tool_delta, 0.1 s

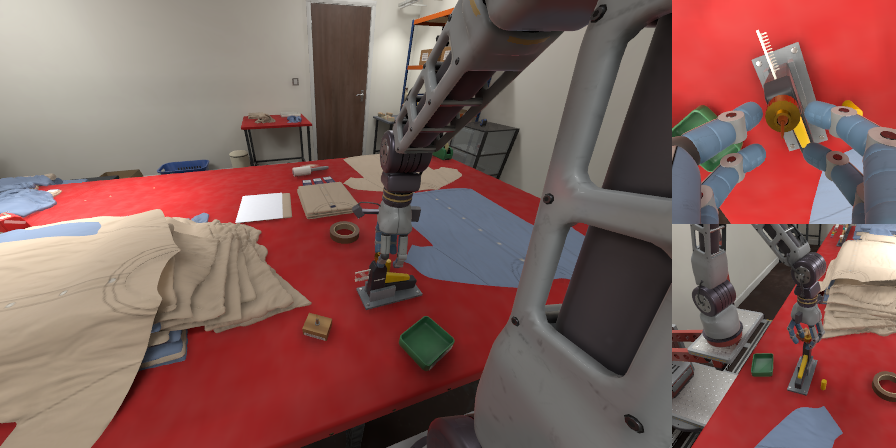R 125 376 426, 0 100 0, 4 0 100, 31, tips 19 -23 147, 18 24 146, -18 23 146, -18 -23 146. Base. Camera 527, 0 55 83, 100 0 0

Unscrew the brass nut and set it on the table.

R503491500500499562500i500499500m500500500r500500500
